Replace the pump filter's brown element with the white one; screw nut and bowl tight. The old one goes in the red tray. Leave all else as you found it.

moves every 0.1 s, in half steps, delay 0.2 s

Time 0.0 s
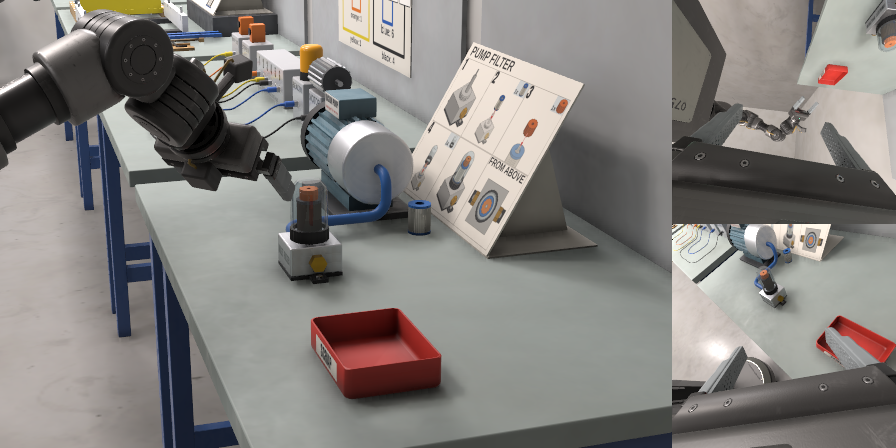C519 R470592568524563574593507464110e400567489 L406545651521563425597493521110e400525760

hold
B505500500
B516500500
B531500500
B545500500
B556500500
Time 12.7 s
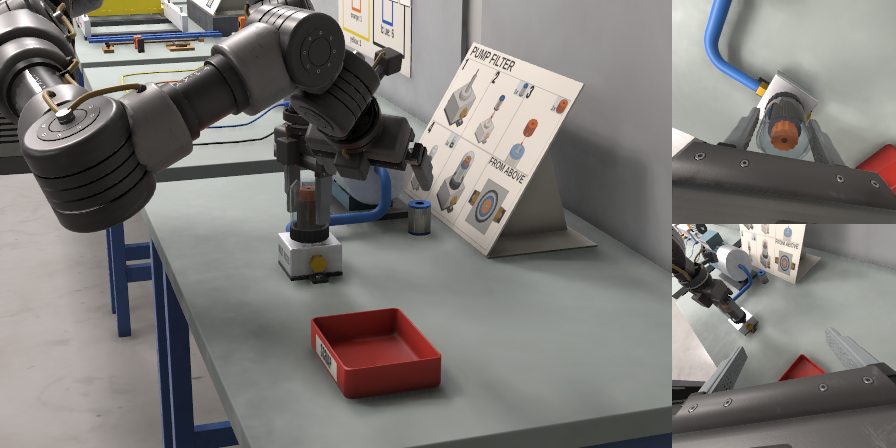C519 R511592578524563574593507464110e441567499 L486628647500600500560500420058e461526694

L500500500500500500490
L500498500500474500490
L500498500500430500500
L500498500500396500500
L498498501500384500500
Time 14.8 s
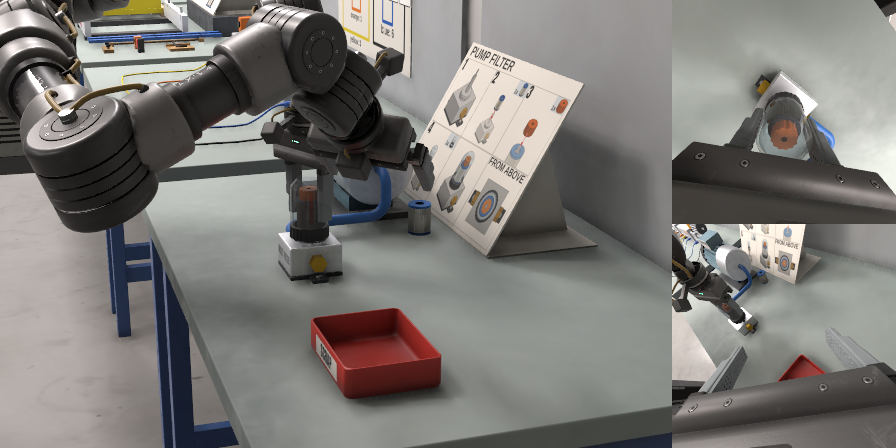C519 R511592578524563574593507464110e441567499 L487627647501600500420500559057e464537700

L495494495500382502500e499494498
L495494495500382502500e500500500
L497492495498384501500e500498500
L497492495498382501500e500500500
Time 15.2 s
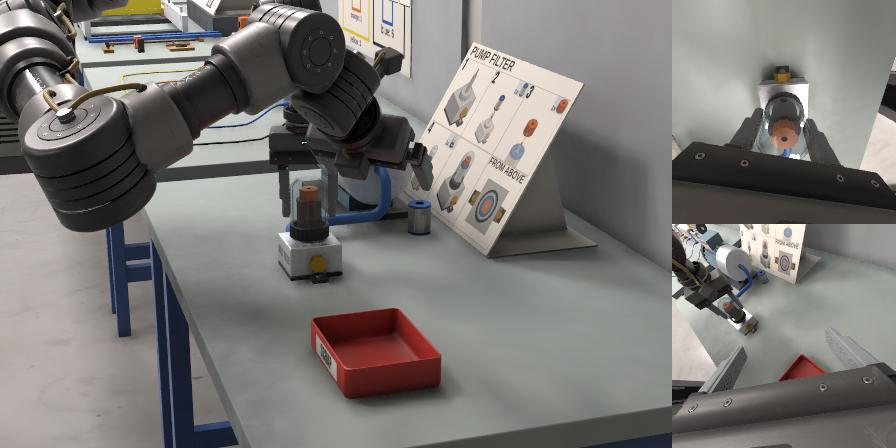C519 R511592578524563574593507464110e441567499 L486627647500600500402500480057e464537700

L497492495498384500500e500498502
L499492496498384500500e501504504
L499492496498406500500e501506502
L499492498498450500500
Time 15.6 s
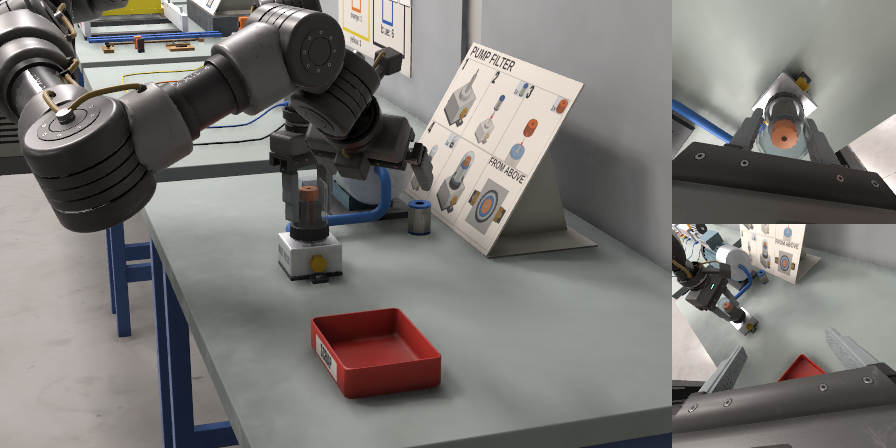C519 R511592578524563574593507464110e441567499 L486627647500600500449500414057e464538700

hold
hold
hold
L499492498498500500510
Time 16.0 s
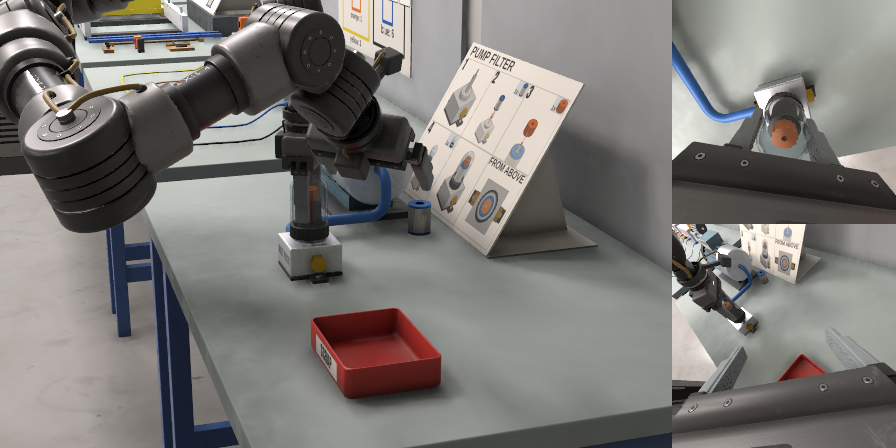C519 R511592578524563574593507464110e441567499 L486627647500600500479500402057e465539700

L499492498498500500509
hold
hold
L500502502500508500500
L501502502500544500500
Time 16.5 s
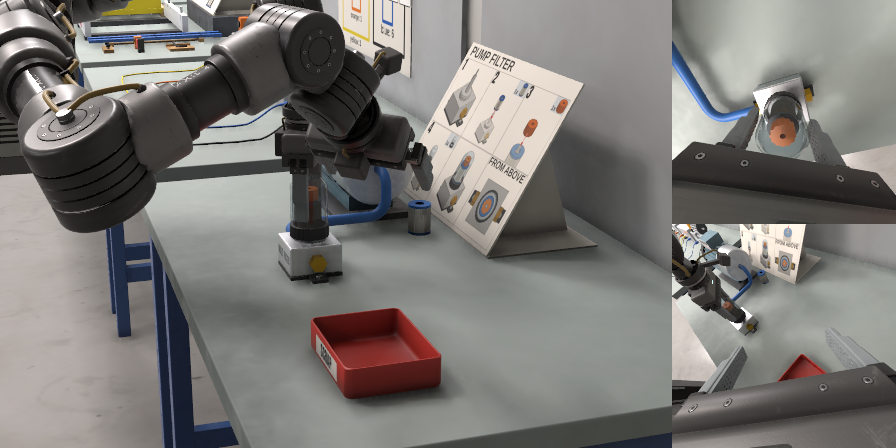C519 R511592578524562574593507464110e441567499 L486626646500600500479500402066e465538701

L500502500500582500500
L500500500500604500500e494472492
L498500500500610500500
L500500502500608500500
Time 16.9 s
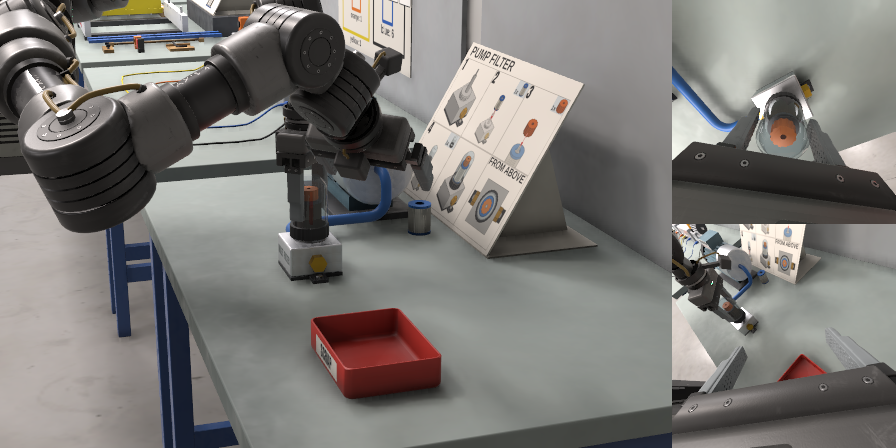C519 R511592578524563574593507464110e441567499 L486627646500600500443500418066e464535700

L500500502500608500500e491470488
L500500502500610500500
L500500500500608500500
L500500500500610500500
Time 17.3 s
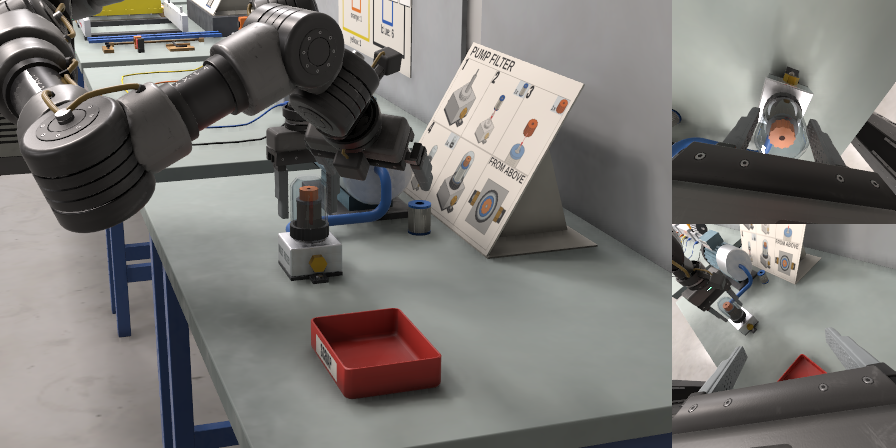C519 R511592578524563574593507464110e441567499 L486627647500600500402500480066e462529697

L500500500500608500500e495488495
L500500502498610500500e501500502
L500500502498608500500e501500504
L500500502500608500500e500500500
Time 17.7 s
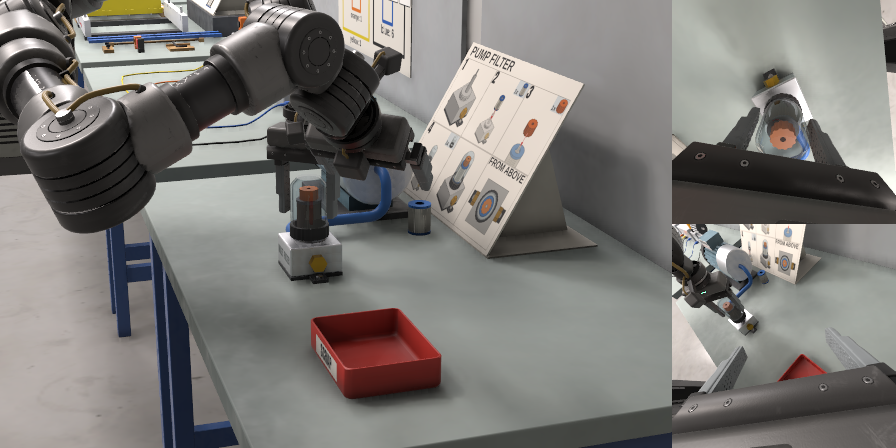C519 R511592578524562574593507464110e441567499 L486627646499600500416499555066e461527696

L498500500500608498500e500502500
L500500498500608500500
L500500500500610500500e501502502
L500500500498608500500
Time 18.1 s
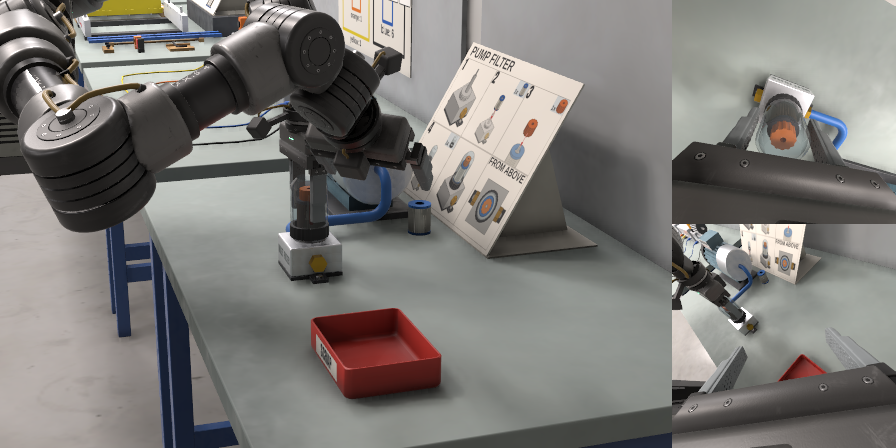C519 R511592578524563574593507464110e441567499 L486627647500600500478500598066e461526695

L500500502498608500500e501502504
L500500502500610500500e500502502
L500500500500608500500e500502500
L500500500500608500500e501502502
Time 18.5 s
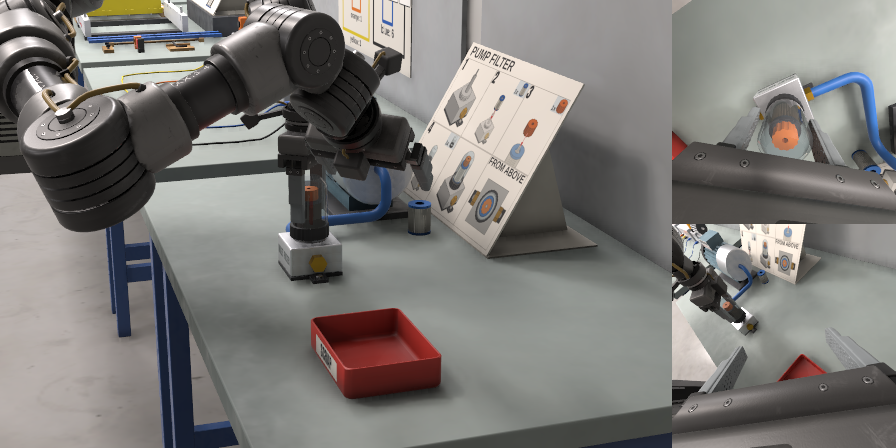C519 R511592578524563574593507464110e441567499 L486627647500600500560500580066e461527696

L500500500500608500500
L500500502498610500500e501500504
L500500502498610500500e503506505
L500500502500608500500e503506505
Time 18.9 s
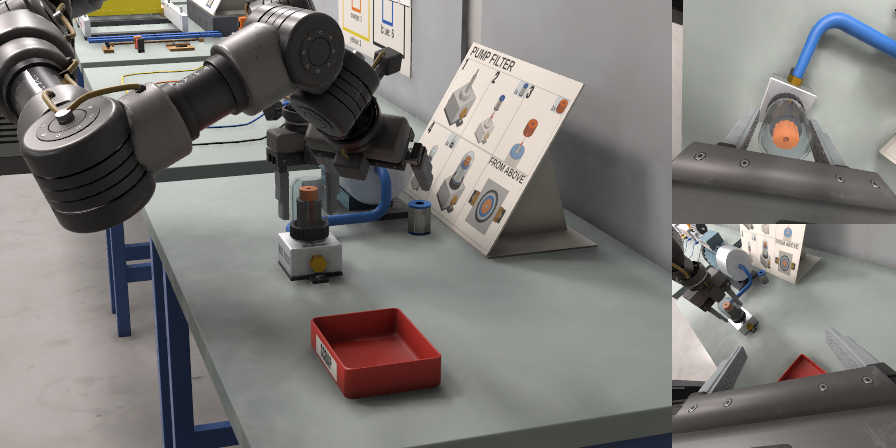C519 R511592578524563574593507464110e441567499 L486627647500600500597500524066e461526695

L500502500500604500500e500504498
L500500500500566500500
L500500500500526500500
hold
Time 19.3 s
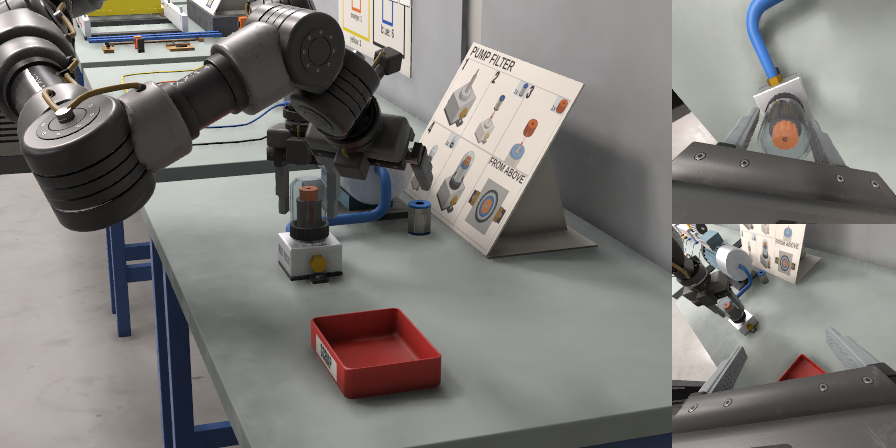C519 R511592578524563574593507464110e441567499 L486627647500600500589500454066e461527696

L498500500500500500460
L500500500500500500460
L500500500500500500460
L498500501500500500490
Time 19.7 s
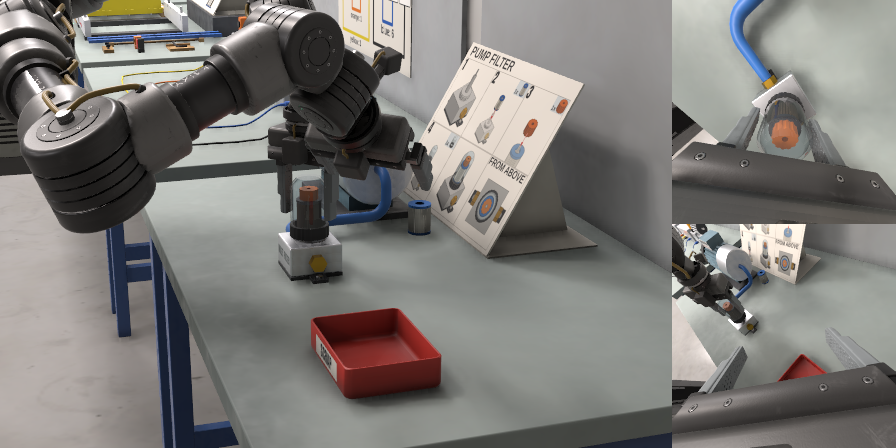C519 R511592578524563574593507464110e441567499 L486627647500600500586500449059e461527695

L498500501500492500490
L498500501500456500490
L498498501500418500500
L498498501500394500500
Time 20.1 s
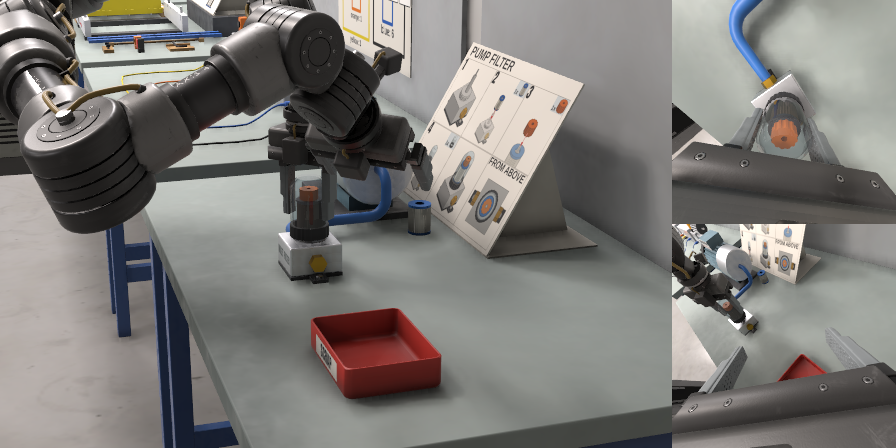C519 R511592578524562574593507464110e441567499 L486627646500600500591500459058e462527696

L498498501500390500500
L498498501500388500500
L496498501500390500500
L495498503500388500500
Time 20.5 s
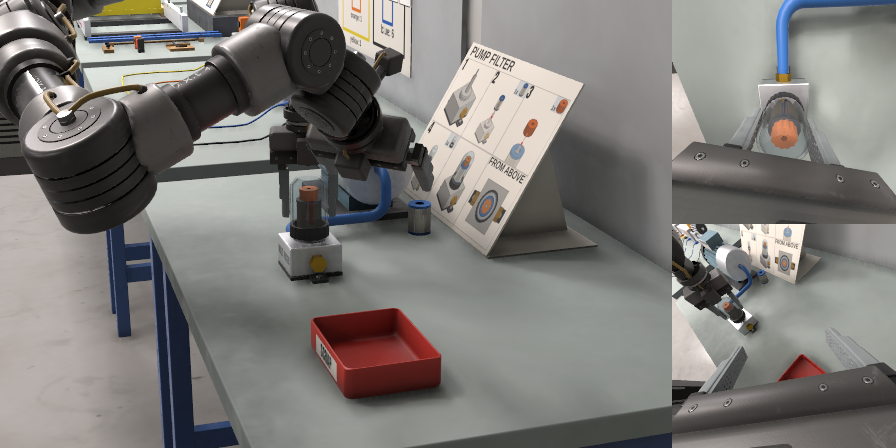C519 R511592578524563574593507464110e441567499 L486627646500600500597500522058e463533699

L495498503500390500500e503510505
L496496501500390502500
L494496501500388502500e500498500
L494496501500388502500e500500500
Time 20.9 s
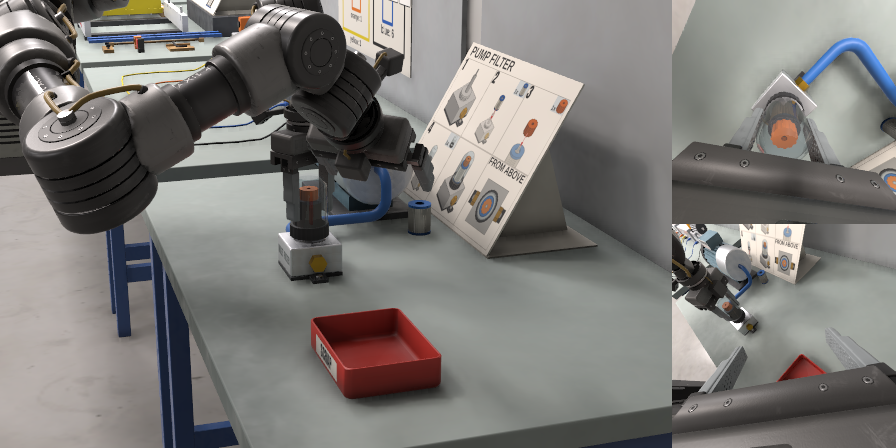C519 R511592578524563574593507464110e441567499 L487627647500600500554500584058e464537700

L494496501500390502500e498492500
L494496501500390502500
L494496501500390502500e500498500
L494496499500390502500e500498500
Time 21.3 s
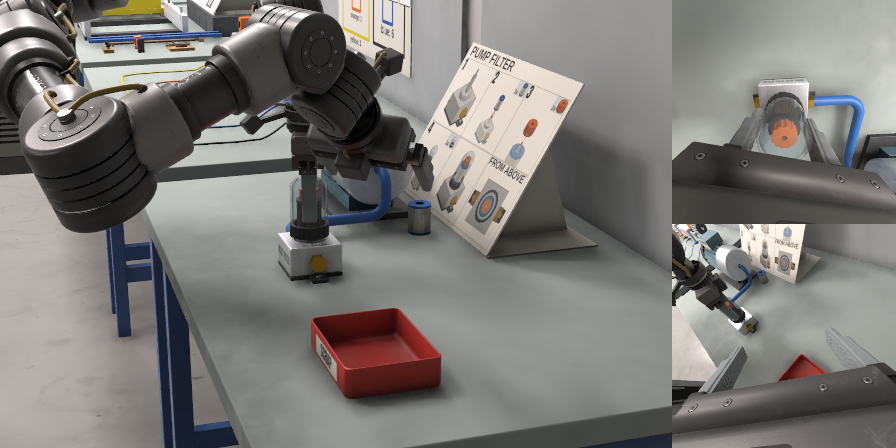C519 R511592578524563574593507464110e441567499 L487627647500600500470500595058e464537700

L494496499500390502500e499494498
L494494499500390502500e498492500
L494494499500390502500e500496502
L495494497500390502500e500498502
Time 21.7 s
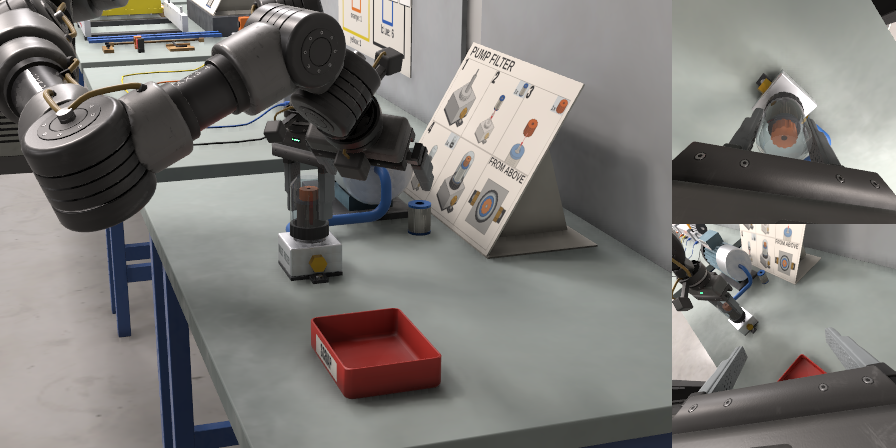C519 R511592578524563574593507464110e441567499 L487627647500600500417500555058e464536700

L495494497500390500500e500500502
L497494497498390500500e500498500
L497494497498390500500e500498500
L497494497500388500500e498492500
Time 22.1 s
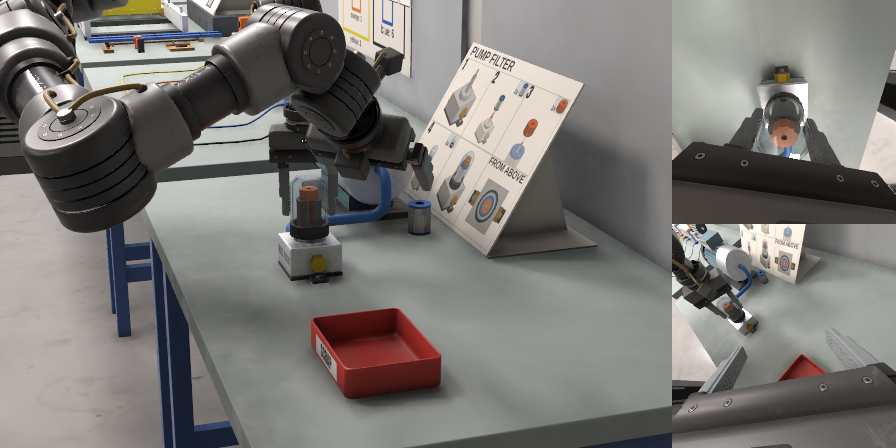C519 R511592578524563574593507464110e441567499 L486627647500600500402500482058e464536700

L497494497498390500500
L499492498498390500500e503510505
L499492498500396500500e503510507
L498494500500434500500e500500500
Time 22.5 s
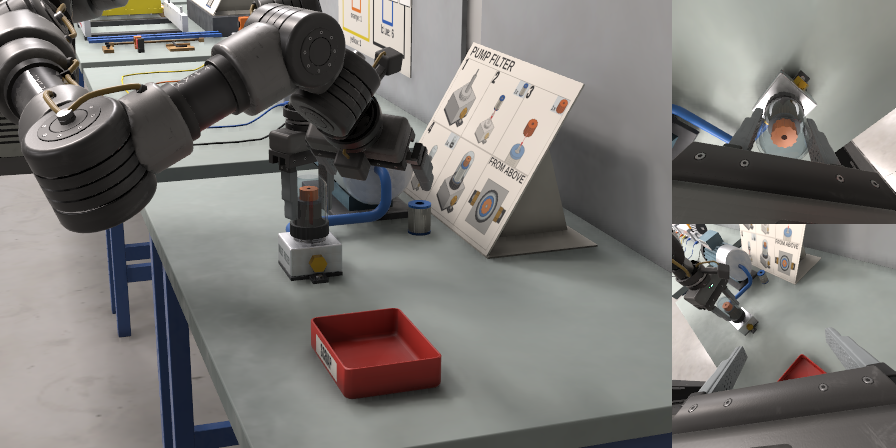C519 R511592578524563574593507464110e441567499 L486627647500600500442500418058e464537700

L498500500500474500500
hold
hold
L500498500498500500500
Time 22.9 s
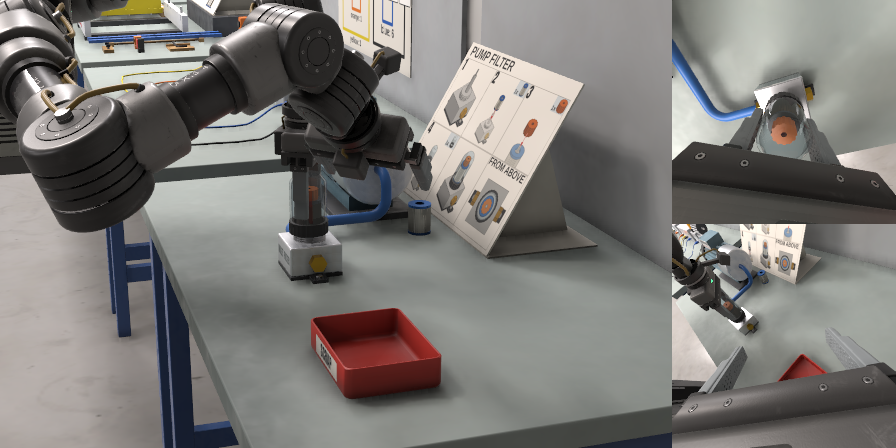C519 R511592578524563574593507464110e441567499 L486626647500600500478500402058e464537700

hold
hold
L500490502
R500500502500502502500 L500474500
